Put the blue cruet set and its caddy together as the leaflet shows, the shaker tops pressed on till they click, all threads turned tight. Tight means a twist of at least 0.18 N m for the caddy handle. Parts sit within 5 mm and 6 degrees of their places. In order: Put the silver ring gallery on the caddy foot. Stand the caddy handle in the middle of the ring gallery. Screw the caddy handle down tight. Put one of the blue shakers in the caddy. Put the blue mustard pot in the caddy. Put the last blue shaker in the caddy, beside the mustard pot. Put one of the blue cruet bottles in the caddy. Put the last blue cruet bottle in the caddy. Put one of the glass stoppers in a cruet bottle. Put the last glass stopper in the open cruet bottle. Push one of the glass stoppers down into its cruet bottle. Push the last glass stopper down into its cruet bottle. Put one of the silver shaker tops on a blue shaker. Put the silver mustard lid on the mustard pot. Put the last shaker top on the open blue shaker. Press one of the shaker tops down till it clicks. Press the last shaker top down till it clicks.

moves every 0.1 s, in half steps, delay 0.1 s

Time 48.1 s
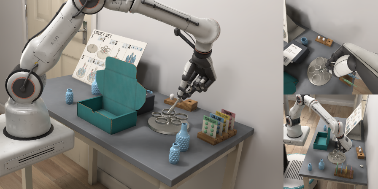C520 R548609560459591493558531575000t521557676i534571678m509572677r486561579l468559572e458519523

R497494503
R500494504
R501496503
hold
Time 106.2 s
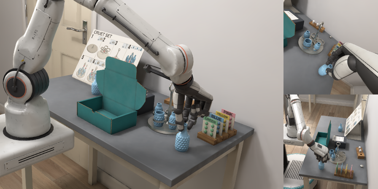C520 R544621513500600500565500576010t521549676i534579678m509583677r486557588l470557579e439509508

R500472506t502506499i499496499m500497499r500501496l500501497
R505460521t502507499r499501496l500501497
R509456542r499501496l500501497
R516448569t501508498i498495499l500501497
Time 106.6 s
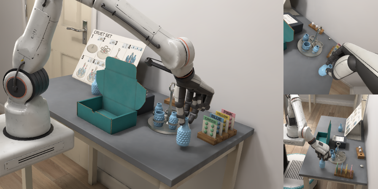C520 R546614516500600500565500576010t522549676i534579678m509583677r486558583l469558575e437508509

R523442589t501509497i498494498r500502498
R529444608t501510497i498493498m500495498r500502498
R529458619
R518484619
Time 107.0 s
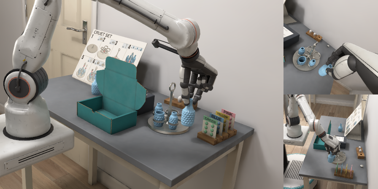C520 R551604537499600499565501576010t521549676i534579678m509582677r486560580l469559573e436507514

R504506611
R488520586
R478522562
R481522533
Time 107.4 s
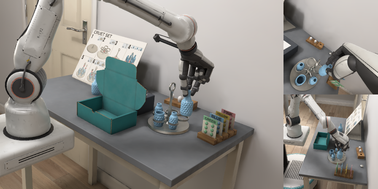C520 R552605558499600499565502576010t521549676i534579678m509582677r486560580l469559573e437508519

R488516515
R494508504
hold
hold
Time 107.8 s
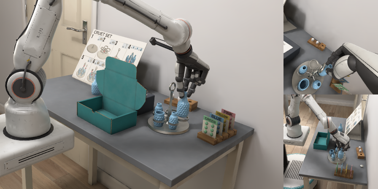C520 R550608562500600499565501576010t521549676i534579678m509582677r486560580l469559573e436507520

hold
R501516498508500501500
R504532500512500503500
R503542497509500504500
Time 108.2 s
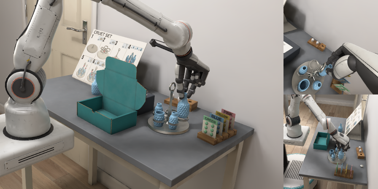C520 R550611562499600503565498576010t521549676i534579678m509582677r486560580l469559573e437508520

R501536498
R499530497t502509498m499496499r499501499
R499520497
hold
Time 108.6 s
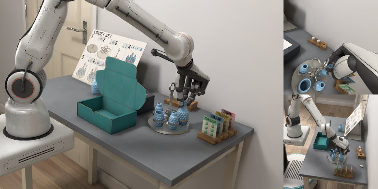C520 R550618562498600506565497576010t522549676i534578678m509582677r486561580l469559573e442510520

hold
R498508499
hold
Rt501507498i499495498m500498499
R497506497t500502500i500498500m500499500
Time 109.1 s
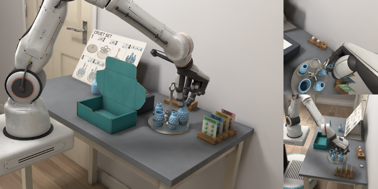C520 R550618562498600506565497576009t522549676i534578678m508582677r485561580l469559573e442510520

R497502497t500499500i500501500m500501500
R498500499t500499500i500501500m500501500
R498496499t500498500i499502500m500502500
R498480499t500498500i500503500m500503500
R498460499t500495500i500507500m500506500r500499502l500499502
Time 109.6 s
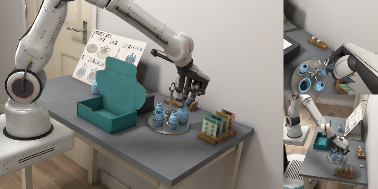C520 R550618562498600506565497576014t522547677i534581679m508584678r485561580l469559573e442510520

R497440501498500499500t500490500i500515499m500511500r501496504l501498505
R495426502t500492500i500512499r500498508l500499504
R493408508496504500500t500496500i500507500r500499505l501498507
R488400515492506499500r500500503
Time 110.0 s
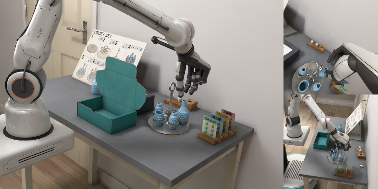C520 R550604562499600505565497576035t522538677i534594678m508595678r486558586l469557577e437508519

R474414533487508499500r500500503l501499505
R458444552484510502500
R437472574483510506500r500500503l501500502
R420492585484508509500r500500503l501500502
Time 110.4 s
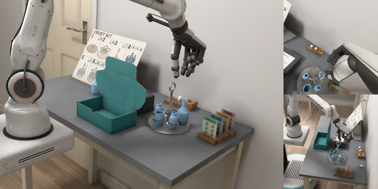C520 R543588570498600495570505571036t522538677i534595678m508595678r486558590l469556583e428505521

R410502587487506510500r500500503
R401506588492504510500r500500503
R396510584491506505500
R393512581492506499500
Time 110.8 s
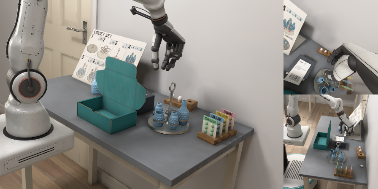C520 R523589589491599486573516567036t522538677i534595678m508595678r486558593l470556585e420504522

R391516576492506493500
R386524571491506490500
R391528569493504491500
R392532572497504492500
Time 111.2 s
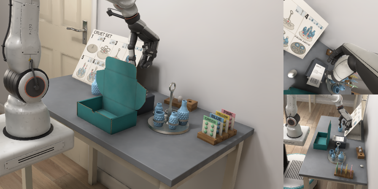C520 R500593605497598479577515562036t522538677i534595678m508595678r486558594l470556585e411503520

R394534573498504495500
R396534573497502497500
R397536576
R401536573499502502500
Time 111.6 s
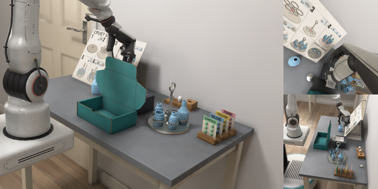C520 R477601621503597476579513560036t522538677i534595678m508595678r486558594l470556585e410503522

R412532565499502502500
R424526556
R442522544
R458518531
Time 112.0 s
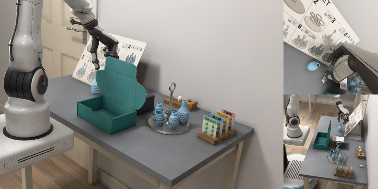C520 R458608635503597475579513559036t522538677i534595678m508595678r486558594l470556585e411504532

R480518514
R494518504
R501512498
hold
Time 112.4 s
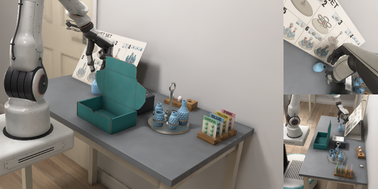C520 R454612639502597475579514560036t522538677i534595678m508595678r486558594l470556585e411505536

hold
hold
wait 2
R501498496
R502498494
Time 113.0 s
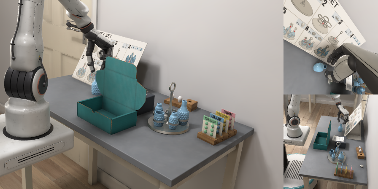C520 R454612638502597475579514560036t522538677i534595678m508595678r486558594l470556585e411505536

hold
hold
hold
R497510503
R493522506
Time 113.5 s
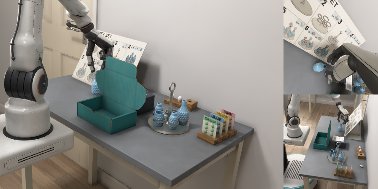C520 R454612638502597475579514559036t522538677i534595678m508595678r486558594l470556585e411505536

R491532505
R495532502
R498526499
R500518500
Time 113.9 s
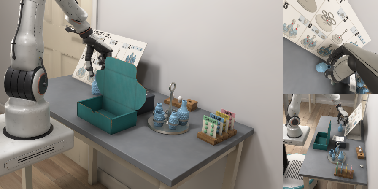C520 R453619639502597475579514559036t522538677i534595678m508595678r486558594l470556585e412506540

R499510497
hold
hold
hold
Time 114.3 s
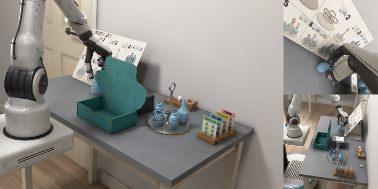C520 R453621640502597475579514560036t522538677i534595678m508595678r486558594l470556585e412506541

Rt500503500i500496500m501498500
Rt500505500i500494500m501496500
Rt500505500i500494500m500496500
R501498498t500505500i500494500m500495500
Rt499504500i500494500m500495500
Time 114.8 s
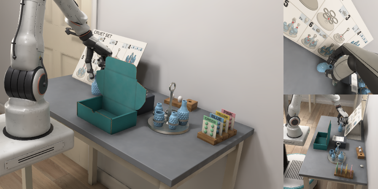C520 R453621640502597475579514560027t522542677i534590678m509592678r486558594l470556585e412506541

Rt499504500i500494500m500495500
Rt500504500i500494500m500495500
Rt500505500i500493500m500495500
Rt500500499i500498499m500495500
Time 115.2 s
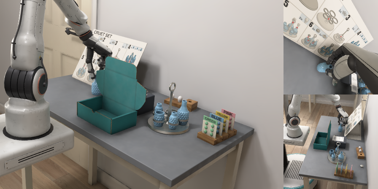C520 R453621640502597475579514560016t521547677i534582679m509586678r486558594l470556585e412506541

Rt500500499m500495500
Rm500499500
Rt501507499i499495499r500500499l500500499
Rt501511498i499494499m500499499r500500496l500500496
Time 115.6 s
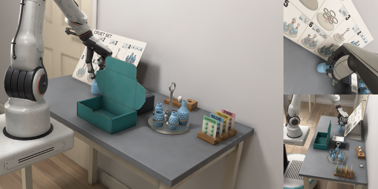C520 R453621640502597475579514560014t521545677i534581678m509581678r486558594l470556585e412506541

Rl501500496
Rm500497498r500500496l501501496
Rt501508498r500500496l501501496
R501498498r500500496
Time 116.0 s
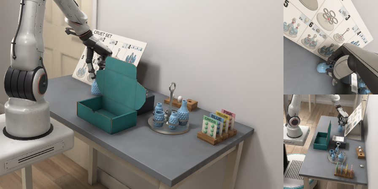C520 R453621640502597475579514560012t521548677i534580678m509582678r486557590l470556581e412506541

R501486496r500501496l500501497
R505472493t501509498r500501496l500501497
R519462484i499494499r500501496l500501497
R535460471m499496499r499501496l500501497
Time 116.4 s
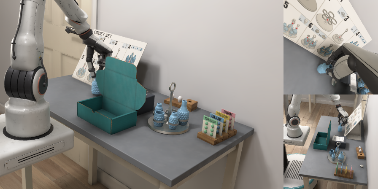C520 R453618639502597475579514560011t521548677i534580678m509582677r486558584l470558576e412506539

R555456453t501509497i498493497m499496498l500501497
R573448439498500499500t501510497i498493497m499495498r499502498l500501498
R588444429m500496498
R600442425r500502499
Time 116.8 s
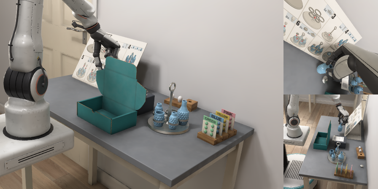C520 R464609630502597475579514560010t521548676i534579678m508581677r486559580l469559573e412504530

R605448423
R609456424
R611468425
R613476426
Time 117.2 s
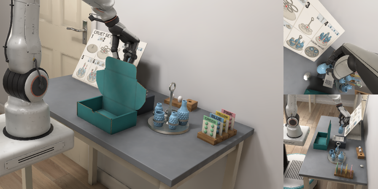C520 R487598614501597475579514560010t520549676i534579678m509581677r486561580l469559572e411503521

R613490426
R615504427
R614518422
R608528422
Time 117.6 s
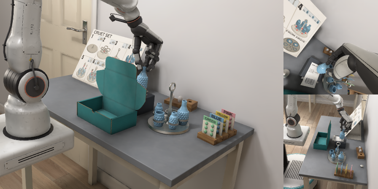C520 R511596598501597475579515559010t520549676i534579678m509581677r486561580l469559572e414503522

R596532424
R589534427
R572530438
R548526454
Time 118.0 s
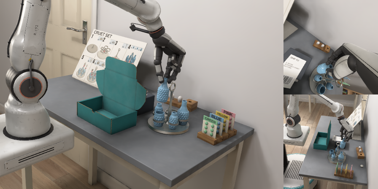C520 R533603582501597475579515559010t520549676i534579678m509581677r486561580l469559572e424505525

R528520472
R514516486
R504508495
hold
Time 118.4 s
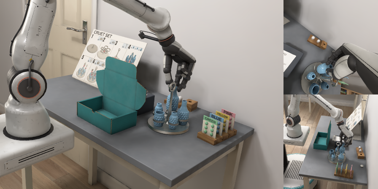C520 R541608575501597475579514559010t520549676i534579678m509581677r486561580l469559572e428506526

hold
hold
hold
R497498501
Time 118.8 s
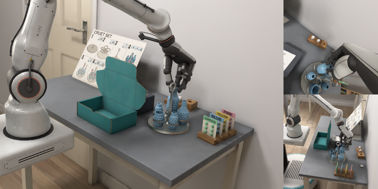C520 R541608575502597475579514559010t520549676i534579678m509581677r486561580l469559572e428506526

R495498502
hold
R498498499
hold
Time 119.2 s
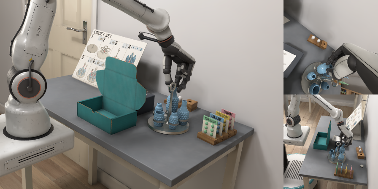C520 R541608575502597475579514559010t520549676i534579678m509581677r486561580l469559572e428506526

hold
R501514498510500497500
R503530499517500494500
R501538496513500494500
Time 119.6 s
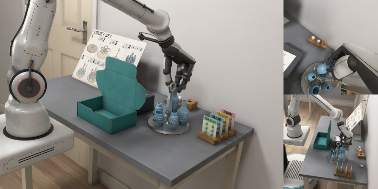C520 R541609575503597478579512560010t520549676i534579678m509581677r486561580l469559572e428506526

R501536496
R499530497
R498520499
R498510499
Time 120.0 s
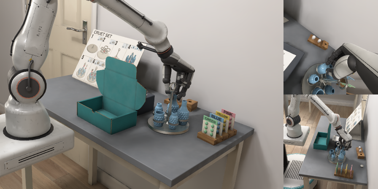C520 R542618575505598483580507560010t520549676i534579678m509581677r486561580l469559572e430506526

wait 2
R498504499t502505499i499497499m500498500
R498502499t500501500i500501500m500500501
R498500499t500499500m500501500
R498496499t500499500i500502500m500502500
R498482499t500498500i500502500m500503500
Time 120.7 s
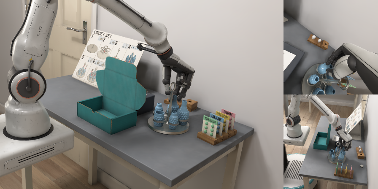C520 R542618575505598483580506560013t520547677i534580678m509582678r486561580l469559572e430506526

R498466499t500498500i500503500m500503500
R498464510501494498500t501492500i500512500m500509500r500499502l501498504
R501474526501486498500t501491500i500513500m500510500r500497509l500498504
R503488553499474497500t501495500m500508500r500499507l501497508
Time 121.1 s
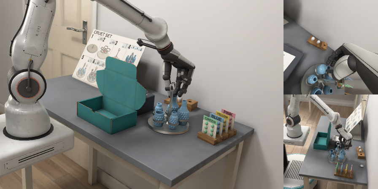C520 R542613576506598483579506561021t520543677i534585678m509587677r486560580l469559573e428505525

R506500578500462496500r500499504
R509512594502454494500r500500503l500500504
R511520599505450493500l500500503
R516524592507450492500r500500503
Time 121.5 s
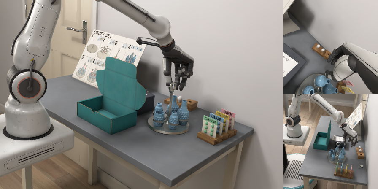C520 R543612589512598484564505577035t521538677i534595678m509595678r486558588l469556580e434508529

R520526581507452492500r500500503l501500502
R527528575508452490500i499500500r500500503l501500502
R531526568510454491500r500499502
R529522552509464493500r500499502
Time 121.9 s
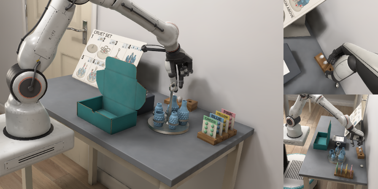C520 R549618611523597494527500596035t521538677i534595678m509595678r486558592l470556584e446514537

R524520537509476495500
R512518518505488498500
R503518503
R501512498
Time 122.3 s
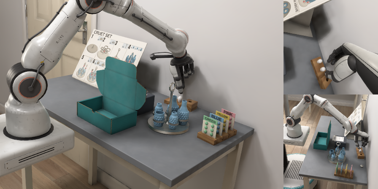C520 R554623620526596502507496600035t521538677i533595678m509595678r486557594l470556585e455521541

hold
hold
R498498499
R498500499
R499510497
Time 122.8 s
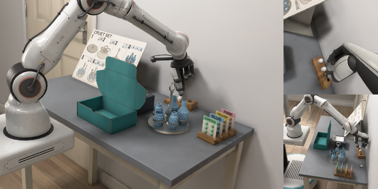C520 R554625620526596503507495600035t521538677i533595678m509595678r486557594l470556585e456521541

R498522495
R500530496
R500530496
R499526497
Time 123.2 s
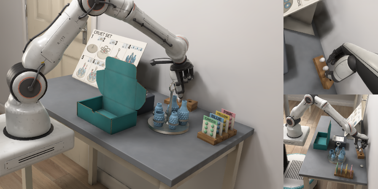C520 R554629620526596503507495600035t521538677i533595678m509595678r486557594l470556585e457522542

R499518497
R498508499
hold
hold
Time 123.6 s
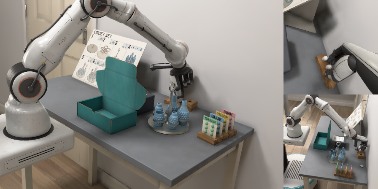C520 R554634619526596503507495600035t521538677i533595678m509595678r486557594l470556585e459524543

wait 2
Rt501506500i500494500m500496501
hold
Rt500506500i500494500m500495500
Rt500505500i500494500m500494500
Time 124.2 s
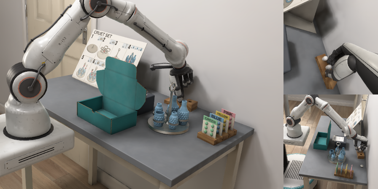C520 R554634619526596503507495600026t522543677i533590678m509591678r486557594l470556585e459524543

Rt500504500i500494500m500494500
Rt500505500i500494500m500494500
Rt500505500i500494500m500494500
Rt500501499i500498499m500499499
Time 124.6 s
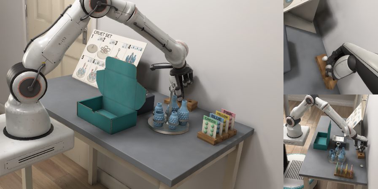C520 R554634619526596503507495600015t522547677i534583679m509585679r486557594l470556585e459524543

Rt500508497i499496498m500496497r500500499l500500499
Rt501515495i499494497m500494496r500500496l501500496
Rt502520494i499491497m500491496
Rr500500496l501501496
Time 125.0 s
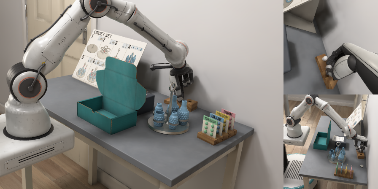C520 R554634619526596503507495600012t522549676i534581678m509583677r486557591l470556582e459524543

Rr500500496l501501496
R498498499r500500496
R498490499r500501496l500501497
R498476499r500501496l500501497
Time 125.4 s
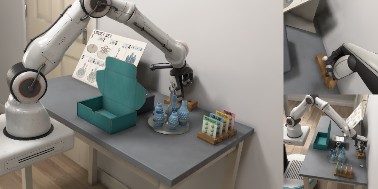C520 R554634619526596503507495600011t522549676i534581678m509583677r486557586l470557578e459524542

R499466497
R498464495r499501496l500501497
R498466482
R499466463
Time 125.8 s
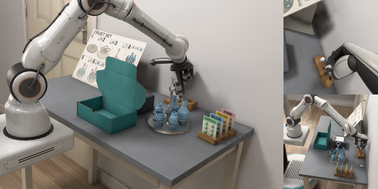C520 R554627619526596503507495600011t522549676i534581678m509583677r486558582l470558574e457522541

R501464438r500502499l500501499
R500458416
R501452399
R501448389r499502499
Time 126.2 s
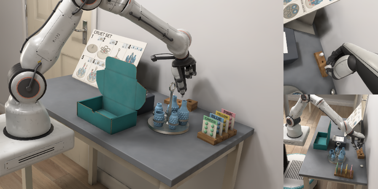C520 R554619604527596503507495600011t522549676i534581678m509583677r486560580l469560573e452517535

R502450385
R504456381
R503460387
R502468396
